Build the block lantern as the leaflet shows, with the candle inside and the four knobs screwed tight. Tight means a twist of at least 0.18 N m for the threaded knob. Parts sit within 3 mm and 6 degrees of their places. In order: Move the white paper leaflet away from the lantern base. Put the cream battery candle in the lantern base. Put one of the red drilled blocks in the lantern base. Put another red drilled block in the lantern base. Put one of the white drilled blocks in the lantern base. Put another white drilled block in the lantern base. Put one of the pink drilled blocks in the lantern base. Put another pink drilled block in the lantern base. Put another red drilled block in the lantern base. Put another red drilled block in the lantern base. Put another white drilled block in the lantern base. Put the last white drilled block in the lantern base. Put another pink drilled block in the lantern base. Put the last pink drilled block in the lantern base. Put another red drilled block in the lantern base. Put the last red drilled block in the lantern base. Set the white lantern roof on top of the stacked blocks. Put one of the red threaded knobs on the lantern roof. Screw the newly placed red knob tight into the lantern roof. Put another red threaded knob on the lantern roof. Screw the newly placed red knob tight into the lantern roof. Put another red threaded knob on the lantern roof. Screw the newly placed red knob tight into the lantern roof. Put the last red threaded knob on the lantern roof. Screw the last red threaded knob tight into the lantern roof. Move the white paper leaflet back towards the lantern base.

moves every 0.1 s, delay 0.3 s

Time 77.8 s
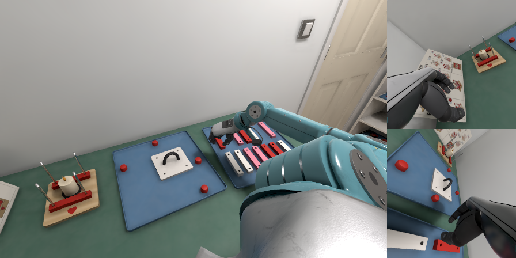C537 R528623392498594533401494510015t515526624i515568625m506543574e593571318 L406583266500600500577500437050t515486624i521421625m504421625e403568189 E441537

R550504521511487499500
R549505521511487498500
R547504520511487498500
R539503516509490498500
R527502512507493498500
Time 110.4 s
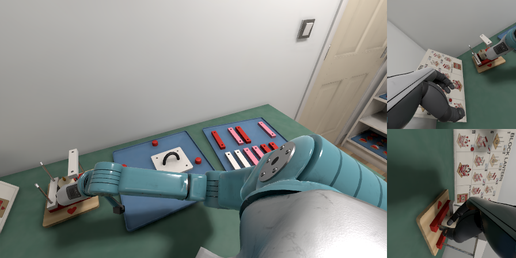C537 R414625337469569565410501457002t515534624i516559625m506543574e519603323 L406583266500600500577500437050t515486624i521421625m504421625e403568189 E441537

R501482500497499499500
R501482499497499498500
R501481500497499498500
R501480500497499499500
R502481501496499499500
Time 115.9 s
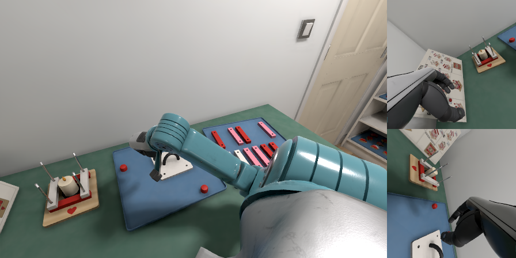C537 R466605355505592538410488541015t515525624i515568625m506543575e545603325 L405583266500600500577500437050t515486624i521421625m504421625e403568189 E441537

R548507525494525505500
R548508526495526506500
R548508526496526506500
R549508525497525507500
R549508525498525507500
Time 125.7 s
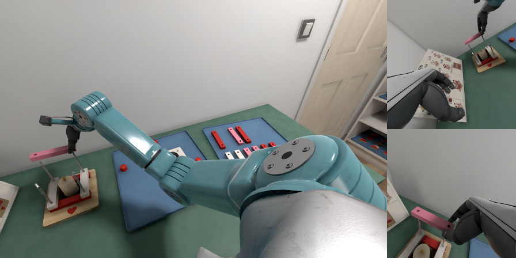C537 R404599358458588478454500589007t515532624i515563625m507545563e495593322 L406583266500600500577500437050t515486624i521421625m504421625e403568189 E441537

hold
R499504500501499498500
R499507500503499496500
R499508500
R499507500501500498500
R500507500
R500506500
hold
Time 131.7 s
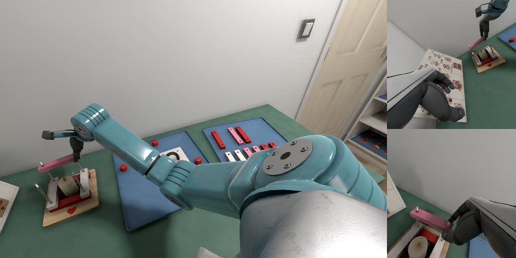C537 R405608359464591481454500589010t515529624i515565626m506544574e496594320 L406583266500600500577500437050t515486624i521421625m504421625e403568189 E441537

Rt501509497i502488497
Ri502489497m500500497
Rt501510498i502489497m500500497
Rm500500497
Rm500500497
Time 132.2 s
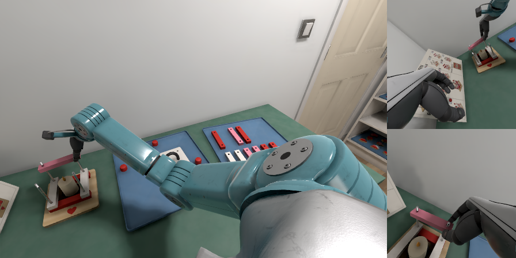C537 R405609359464591481454500589008t515531624i515563625m506544572e496594320 L406583266500600500577500437050t515486624i521421625m504421625e403568189 E441537

Rm500500497
hold
Rm500500497
hold
Rm500500497
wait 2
R500504499t501508497i501490497m500501498
R501508498t501507498i501491498
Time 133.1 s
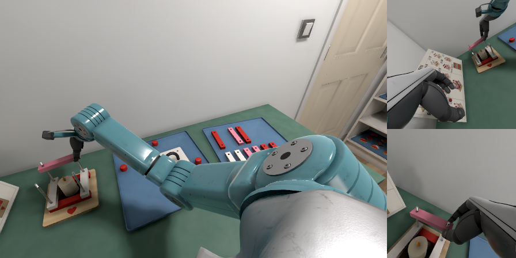C537 R405608359464591481454500589008t515531624i516563625m507544565e496594320 L406583266500600500577500437050t515486624i521421625m504421625e403568189 E441537

R501513498i501492498
R500518498t500506499
R500519499t499505499
R500516499i501495499m500500501
R501515500i500498500m500500502
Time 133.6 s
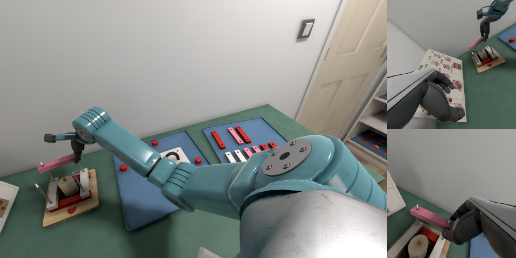C537 R405611358463591482454499589008t516532624i515564626m507545562e496595320 L406583266500600500577500437050t515486624i521421625m504421625e403568189 E441537

R501516500m500500503
R500514500t500501500i500496499
R500513499t500502500m500500501
R500511499i500496499
R500509499
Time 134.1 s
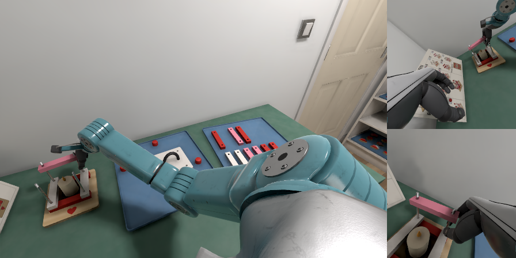C537 R405620358464591481454500589000t515537623i516558625m507545564e498598318 L406583266500600500577500437050t515486624i521421625m504421625e403568189 E441537

Rt500498500i500500499m500500502
Rt500491501i500506500m500501504
Rt500488502i499510501m500499505
Rt500489501i499510501
R500500501m500500502
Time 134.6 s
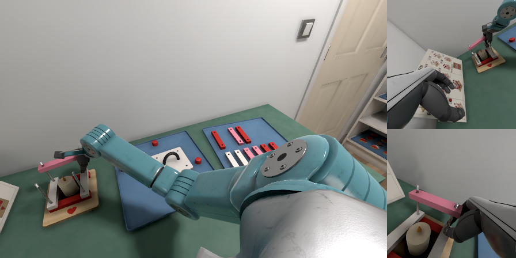C537 R405624358464591481454500589000t515537623i516558624m507545566e499599317 L406583266500600500577500437050t515486624i521421625m504421625e403568189 E441537

Ri500502500m500500502
Rt500499500
Rm499500502
Rm499500502
hold
Rm500500502
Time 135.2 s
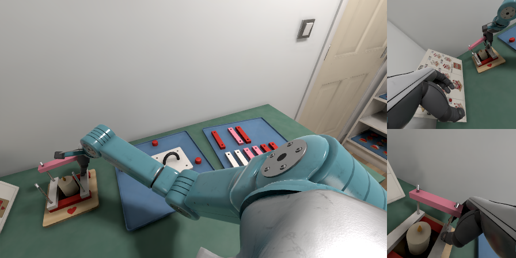C537 R405624358464591481454500589016t515525624i515568625m506544572e499599317 L406583266500600500577500437050t515486624i521421625m504421625e403568189 E441537

hold
Rm500500501
hold
R500499500
R500494500
R500488500
R500485500e499495506
R500485501
R500485501
R499484500
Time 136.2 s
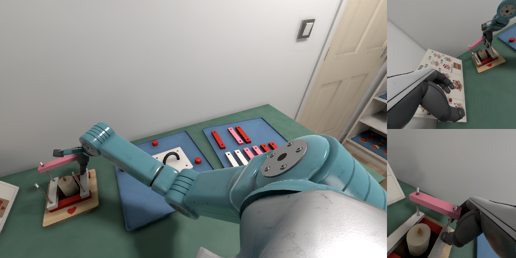C537 R405623358464591481454500589016t515525624i515568625m506544574e498598317 L406583266500600500577500437050t515486624i521421625m504421625e403568189 E441537

R499484500
R500485500
R500485500
R500487500
R499492501
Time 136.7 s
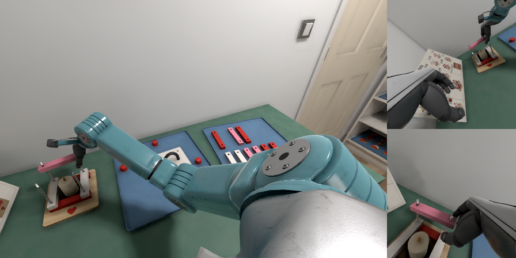C537 R405614358464591481454500589016t515525624i515568625m506544574e497596320 L405583266500600500577500437050t515486624i521421625m504421625e403568189 E441537

hold
R500500500
Rt500502500i500498500
Rt500505500i500496500
Ri500496500
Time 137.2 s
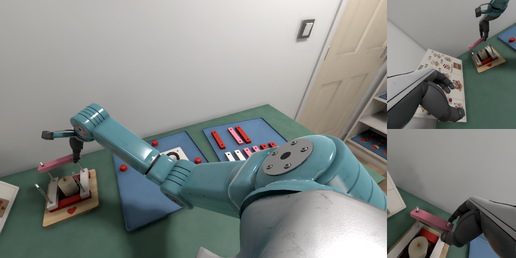C537 R404608359464591481454500589016t515525624i515568625m506544574e496594321 L405583266500600500577500437050t515486624i521421625m504421625e403568189 E441537

Rt500504500i500495500
Rt500504500i500495500
Ri499500500
Rt500501499i500497499
Rt500505499i501493498m500500498
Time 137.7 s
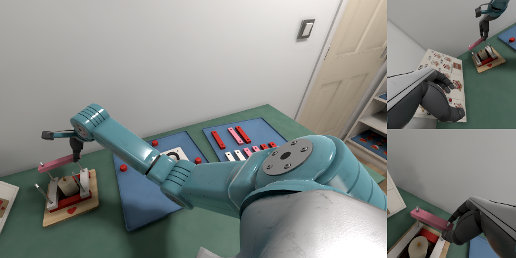C537 R404609358464591481454500589010t515530624i516565626m506544574e496594321 L405583266500600500577500437050t515486624i521421625m504421625e403568189 E441537

Rt501509497i502488496m500500497
hold
Rt500510497m500500497
Rm500500497
Rm500500497
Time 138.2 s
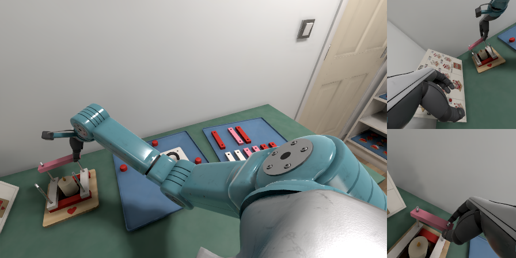C537 R404609358464591481454500589008t516531624i516563625m506544571e496594321 L406583266500600500577500437050t515486624i521421625m504421625e403568189 E441537

Rm500500497
hold
Rt501509498m500500497
hold
Rm500500497
hold
hold
Ri501489497m500501498
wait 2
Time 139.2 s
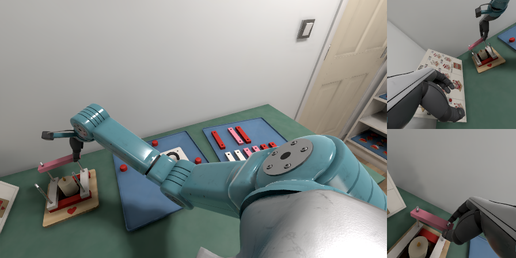C537 R404609358464591481454500589008t515531624i516563625m506544564e496594321 L405583266500600500577500437050t515486624i521421625m504421625e403568189 E441537

R500504500t501508498i502490498
R501508499t500507498i501491498
R501514499i501492498
R500518499t500506498i501492498
R500519499m500500501
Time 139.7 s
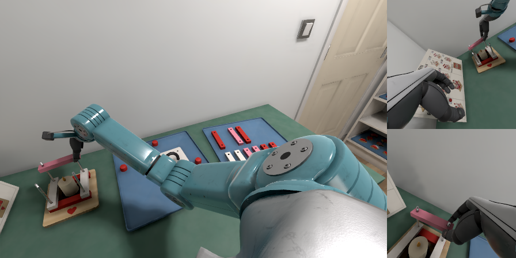C537 R404609359463591482454499589008t516531624i515563625m506545562e496594321 L405583266500600500577500437050t515486624i521421625m504421625e403568189 E441537

R500515500t500503499i500497499
R500515500t500499501m500499502
R500515500t500499501m500499502
R500514500t500501500i500498500
R501513500
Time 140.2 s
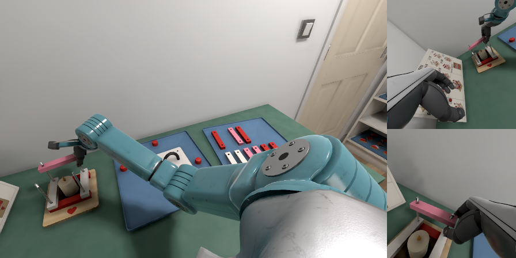C537 R404617358464591481454500589000t516537622i516557624m506545563e498597319 L405583266500600500577500437050t515486624i521421625m504421625e403568189 E441537

R501510500i500497500
R500508500t500501500
Rt500498501i500501500m500500502
Rt499492501i499507500
Rt499489502i499511501m500501506
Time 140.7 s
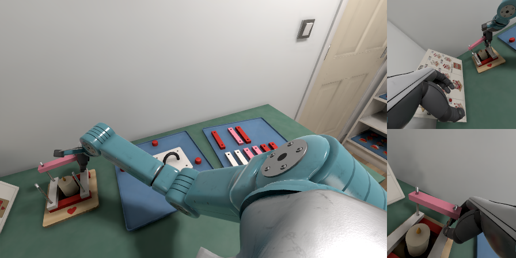C537 R405623358463591481454500589000t516537623i516557624m506544564e499598318 L405583266500600500577500437050t515486624i521421625m504421625e403568189 E441537

R500500500m500500505
Rm500500503
Rm500500502
Rm500500502
hold
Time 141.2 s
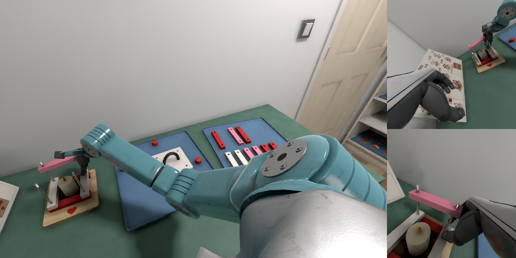C537 R404624358464591481454500589013t515528624i515566625m506544569e499599318 L405583266500600500577500437050t515486624i521421625m504421625e403568189 E441537

Rm500500502
Rm500500502
hold
hold
Rm500500501
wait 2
R500494500
R500488500
R500485500
R500485500
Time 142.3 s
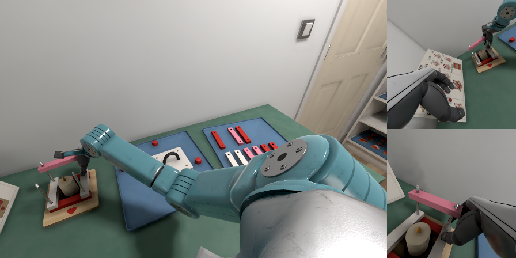C537 R405624358464591481454500589015t515526625i515568626m507544574e499599318 L405583266500600500577500437050t515486624i521421625m504421625e403568189 E441537

R500484500
R500484500
R500485500
R500486500
R499485501
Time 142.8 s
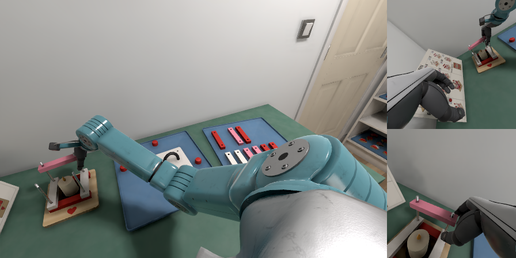C537 R405616358464591481454500589015t515526625i515568626m507544574e498597319 L405583266500600500577500437050t515486624i521421625m504421625e403568189 E441537

R499487500
R500492500
hold
hold
Rt500505500i500497500
